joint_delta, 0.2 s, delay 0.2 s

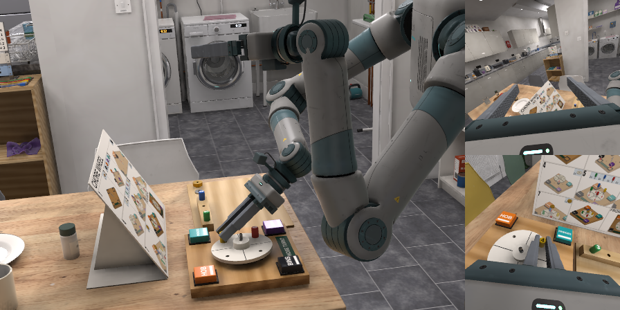R joints 59 14 -101 105 3 -74 -91, 610 87 66, 74 27 -62, 34 -94 -1, 16. L joints 39 27 12 137 -109 87 -1, 572 206 539, 70 -70 -14, -71 -70 -11, 128. Torso joints 755. Base. Camera 484 1402 738, 7 -94 -33, -100 -5 -6

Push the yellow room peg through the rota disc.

R506501502503514495495484 L501500499500500500501500 B500500500
